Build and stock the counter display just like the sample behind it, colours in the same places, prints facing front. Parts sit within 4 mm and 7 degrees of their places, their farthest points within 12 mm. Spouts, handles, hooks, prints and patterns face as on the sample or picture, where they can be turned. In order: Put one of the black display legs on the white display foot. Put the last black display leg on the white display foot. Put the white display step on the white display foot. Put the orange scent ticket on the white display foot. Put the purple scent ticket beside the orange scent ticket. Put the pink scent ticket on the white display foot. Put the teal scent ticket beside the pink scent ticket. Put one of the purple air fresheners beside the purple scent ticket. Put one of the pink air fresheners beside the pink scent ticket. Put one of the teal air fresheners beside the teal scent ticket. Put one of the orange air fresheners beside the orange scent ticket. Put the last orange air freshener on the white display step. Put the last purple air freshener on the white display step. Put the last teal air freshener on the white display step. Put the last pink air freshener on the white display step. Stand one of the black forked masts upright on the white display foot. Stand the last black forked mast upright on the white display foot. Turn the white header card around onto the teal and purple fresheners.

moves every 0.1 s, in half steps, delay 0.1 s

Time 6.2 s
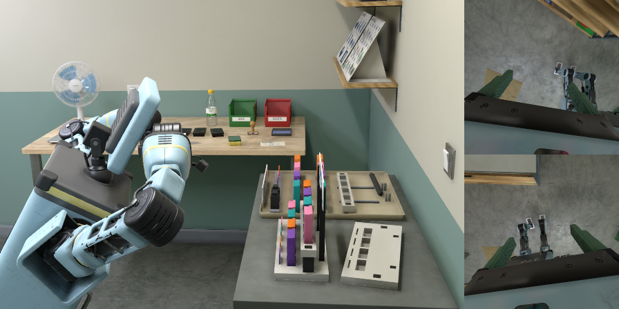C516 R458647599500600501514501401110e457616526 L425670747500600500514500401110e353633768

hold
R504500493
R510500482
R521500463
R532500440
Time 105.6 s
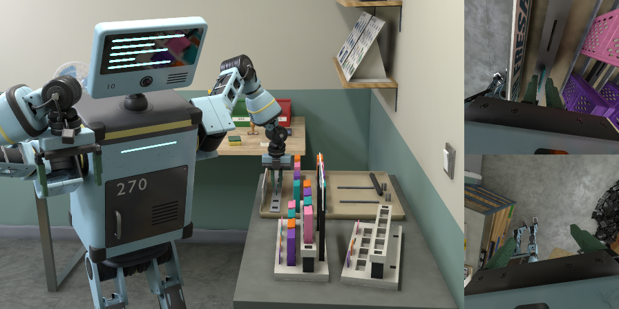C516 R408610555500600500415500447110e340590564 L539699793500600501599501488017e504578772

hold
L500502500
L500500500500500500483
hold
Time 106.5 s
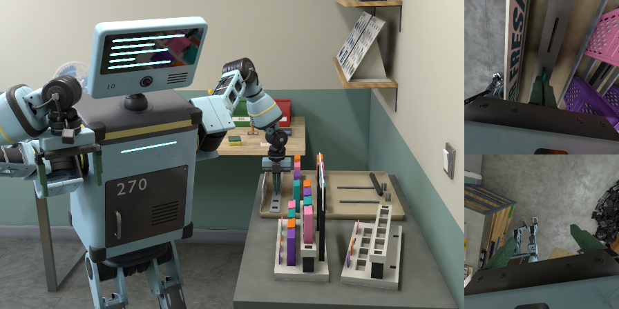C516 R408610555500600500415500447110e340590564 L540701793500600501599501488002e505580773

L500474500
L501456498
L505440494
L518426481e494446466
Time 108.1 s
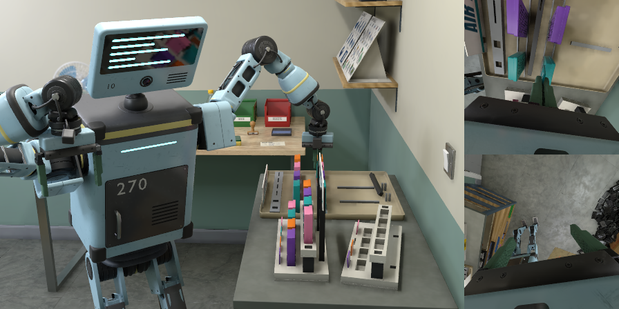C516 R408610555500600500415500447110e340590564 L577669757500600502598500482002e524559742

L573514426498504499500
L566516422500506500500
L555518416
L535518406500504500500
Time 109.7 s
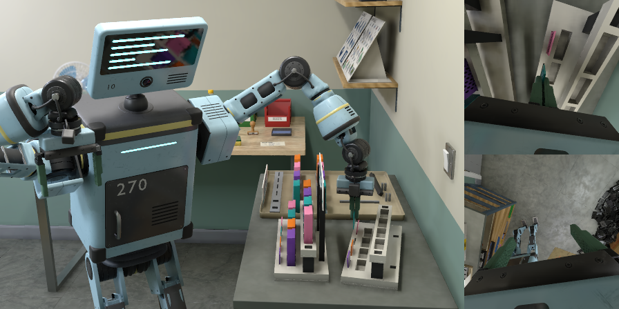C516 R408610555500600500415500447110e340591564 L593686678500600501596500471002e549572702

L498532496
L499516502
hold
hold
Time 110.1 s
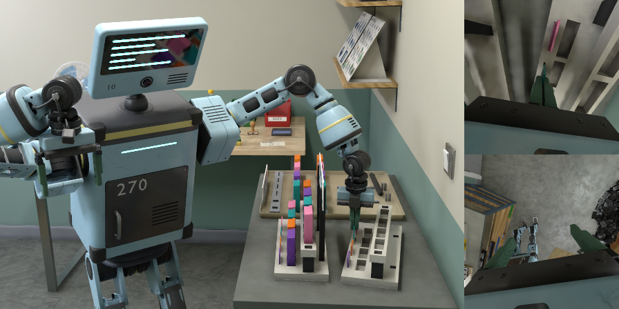C516 R408610555500600500415500447110e340590564 L593693676500600501596500471002e552577700

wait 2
L501502498
L503506500
L503510500
L503510500500502500500
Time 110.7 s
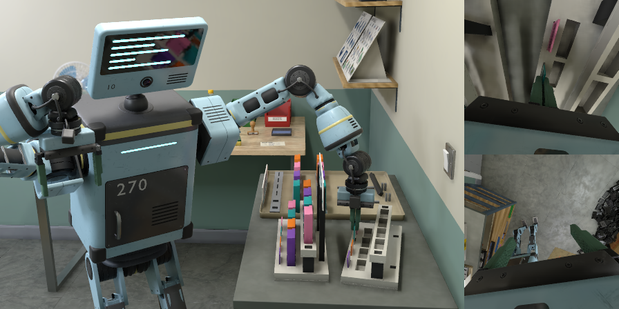C516 R408610555500600500415500447110e340590564 L593694676500600501596500471002e552578700

L501510498
L500510500
L500512500
L500512500
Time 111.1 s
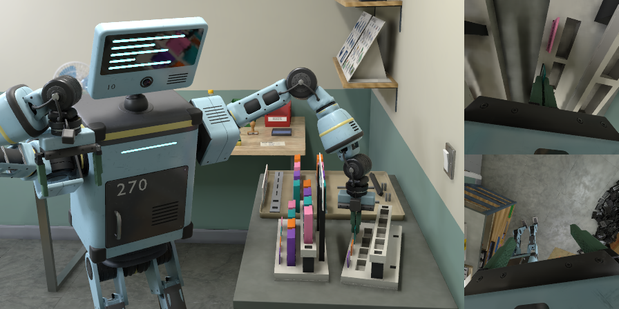C516 R408610555500600500415500447110e340590564 L594696676500600501595500470002e553580700

L500512500
L500510500
L500510500
L500512500
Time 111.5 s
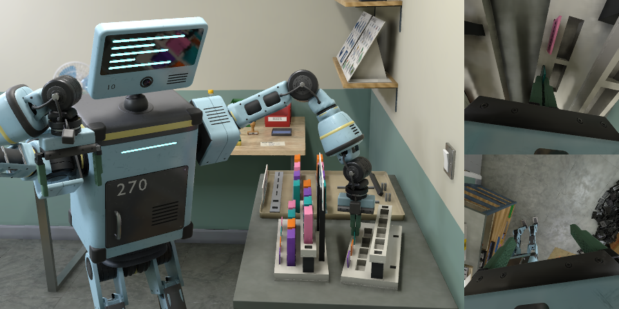C516 R408610555500600500415500447110e340590564 L594699676500600501595500470002e554581699

L500512500
L500510500
L500506500
L500504500
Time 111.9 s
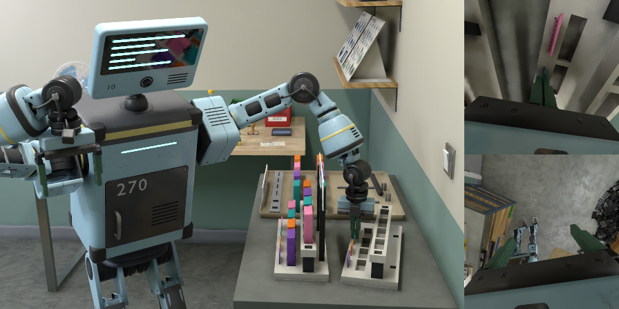C516 R408610555500600500415500447110e340590564 L594701676500600501595500470002e555583699

hold
hold
L500502500500500500511
hold
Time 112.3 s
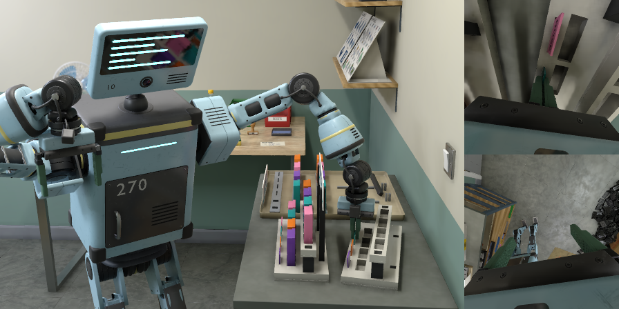C516 R408610555500600500415500447110e340590564 L594701676500600501595500470002e555583698

hold
hold
L500498500500500500525
L500490500
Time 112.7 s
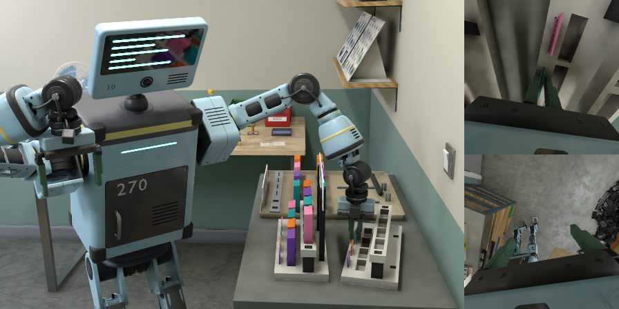C516 R408610555500600500415500447110e340590564 L594702676500600501595500470013e555583698

L500480500
L500464503
L499452507498500499500
L500450518
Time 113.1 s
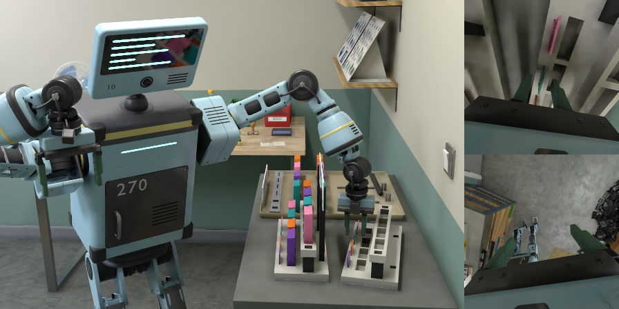C516 R408610555500600500415500447110e340590564 L594697676500600501595500470038e553580700

L504454532500498500500e481466526
L506464552
L506476570502496501500
L507486585
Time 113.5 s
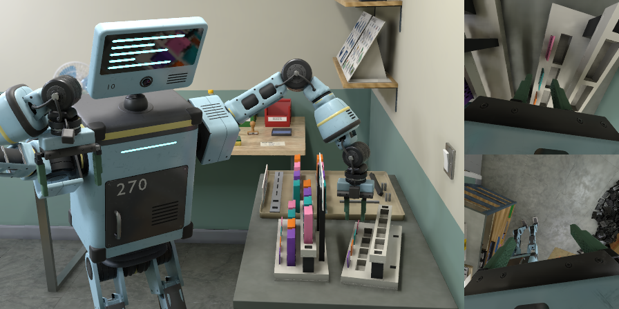C516 R408610555500600500415500447110e340590564 L594687683501600500596499471038e549573706

L508490590500496500500
L506492583500496500500
L506494568500496500500
L505494546
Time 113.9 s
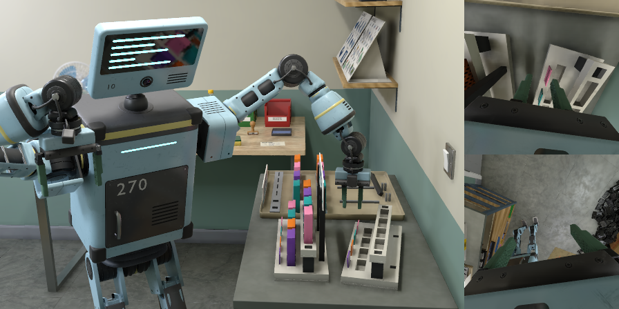C516 R408610555500600500415500447110e340590564 L595685702500600500597500474038e547572719

L502498528
L501498514
hold
hold
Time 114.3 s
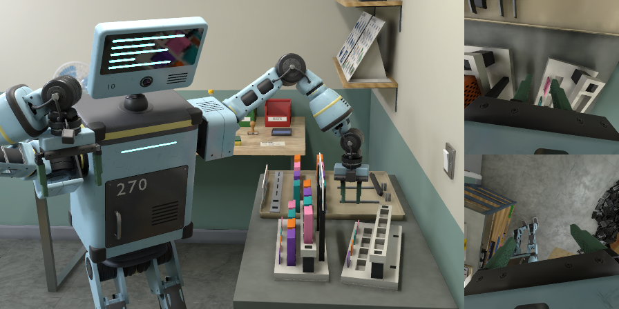C516 R408610555500600500415500447110e340590564 L596684709501600500597500475038e545572724

hold
hold
B503497502
B509491507
B516484512
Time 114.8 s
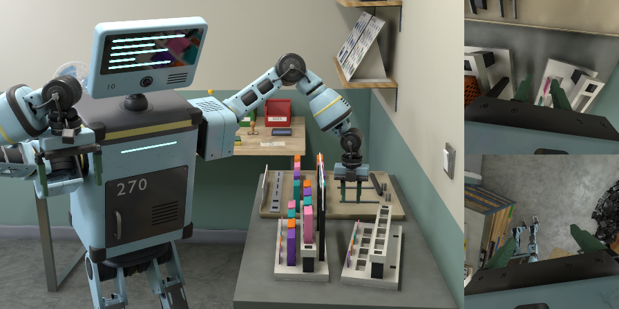C516 R408610555500600500415500447110e340590563 L596684709501600500597499475038e545572723

B520480515
B519481514
B512488508
hold
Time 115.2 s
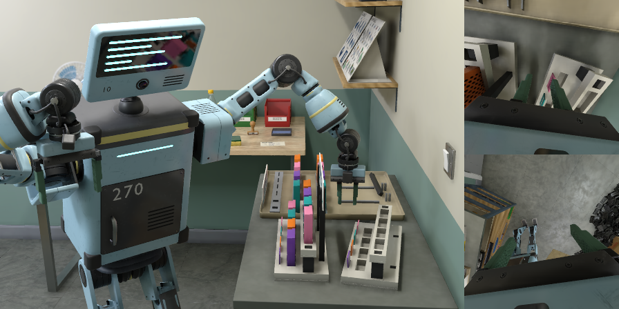C516 R410610542500600500417500444110e342590549 L592684705501600501598500479038e541572718

L502504510500500500500
hold
hold
hold
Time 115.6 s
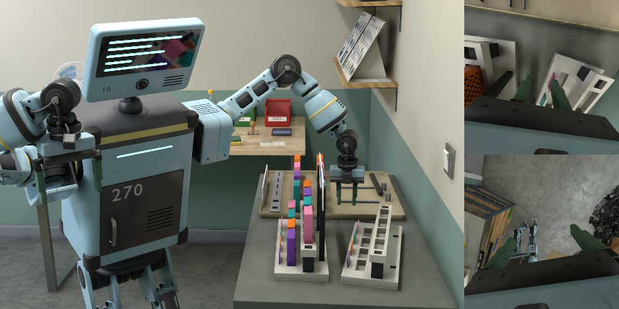C516 R411610542500600500417500444110e342590548 L592684705501600501598499479038e540571717

hold
hold
hold
L502498513
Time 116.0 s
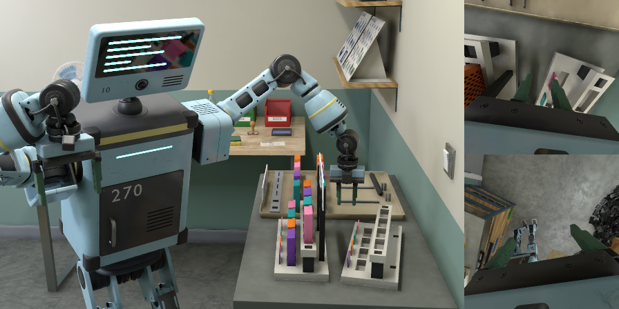C516 R411610542500600500417500444110e342590548 L592684705501600501598499479038e540571717

L507496526
L512494552500498500500
L517492577
L521488596500498500500
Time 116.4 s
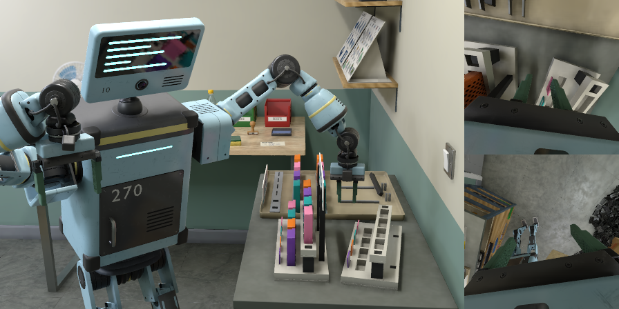C516 R411610542500600500417500444110e342590548 L593683709501600501598500479038e540572720

L520488603500496500500
L510488597
L495488590502498501500
L469488586502498501500
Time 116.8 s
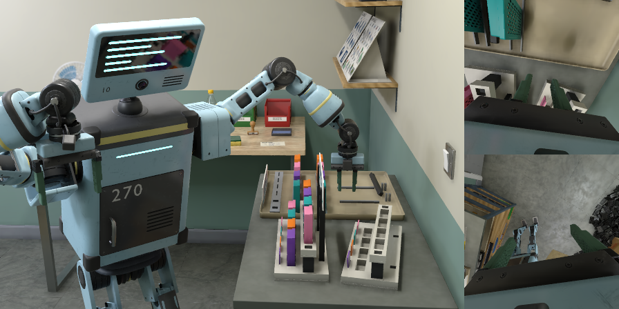C516 R411610542500600500417500444110e342590548 L596681730501600501598500482038e536576731

L449490585500496500500e466480529
L438494586
L434498588500496500500
L432500590
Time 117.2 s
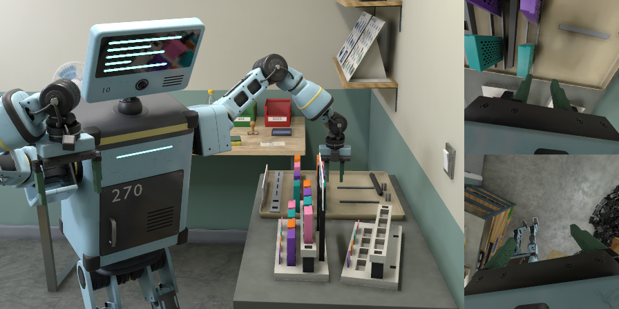C516 R411610542500600500417500444110e342590548 L587678751500600501599500484038e529573738

L434500588502498501500
L434500588502496501500
L435500586
L439500579500498500500
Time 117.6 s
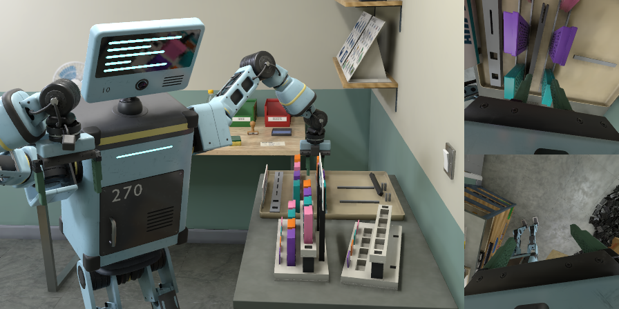C516 R411610542500600500417500444110e342590548 L574678768500600501599500486038e519571747

L446500570500498500500
L462500552502498501500
L477500530
L491500514
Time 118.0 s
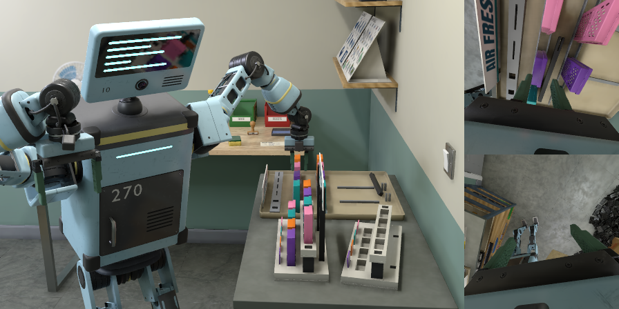C516 R411610542500600500417500444110e342590548 L560678786500600501599500488038e511573753

hold
L500500500
hold
hold
L500510500
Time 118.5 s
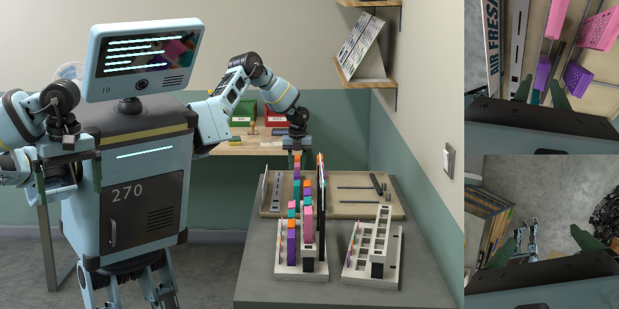C516 R411610542500600500417500444110e342590548 L559678787499600502599501488038e510573754

L501522498
L501536498501498498500
L500542497
L500536497
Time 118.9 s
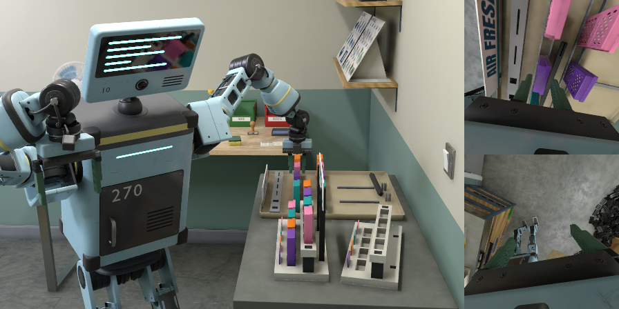C516 R411610542500600500417500444110e342590548 L559681787500600502599501488038e512575755

L500524500
L500512500
hold
hold
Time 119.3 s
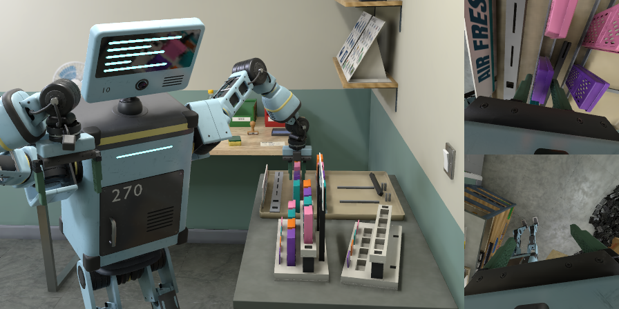C516 R411610542500600500417500444110e342590548 L559688787500600502599500489038e514578756

L500500500500500500462
hold
hold
hold
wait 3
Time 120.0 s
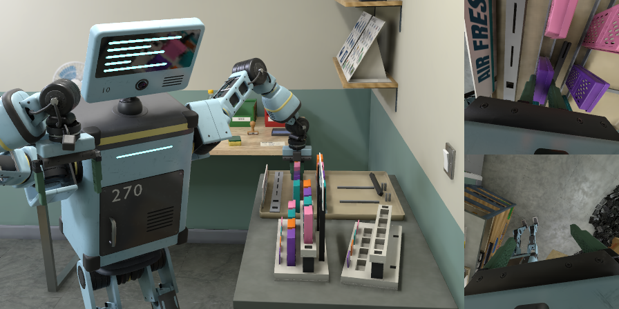C516 R411610542500600500417500444110e342590548 L559689787500600502599500489023e514578756

hold
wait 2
L500488500
L500474500e498482490
L501456498
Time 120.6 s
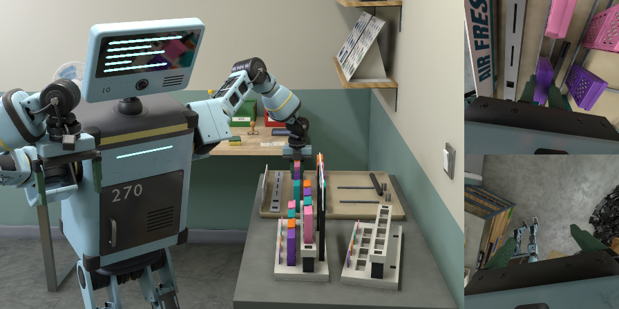C516 R411610542500600500417500444110e342590548 L559687787500600502599500489023e513578755

L505442491
L517432477499502502500
L529428462
L540426450500502500500
